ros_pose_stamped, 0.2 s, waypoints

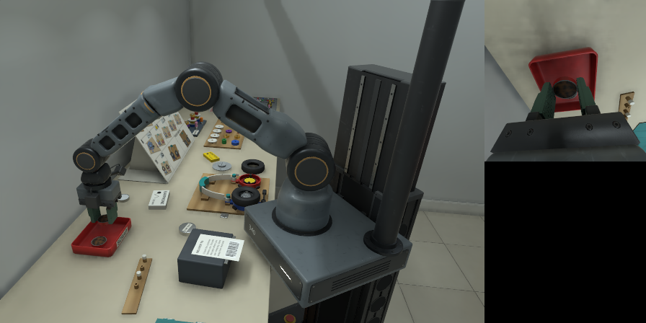R 534 -264 55, -1 0 -100, -86 50 1, 38. Base. Camera 531 601 621, -39 -81 -44, -91 42 3
pose: {position: {x: 0.5345, y: -0.2640, z: 0.0547}, orientation: {x: 0.498, y: -0.867, z: -0.003, w: 0.003}}
gripper: {position: 0.0384}
base: {forward: 0.0000, left: 0.0000, turn_left: 0.000}

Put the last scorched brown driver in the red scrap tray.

pose: {position: {x: 0.5326, y: -0.2649, z: 0.0408}, orientation: {x: 0.498, y: -0.867, z: -0.003, w: 0.003}}
gripper: {position: 0.0325}
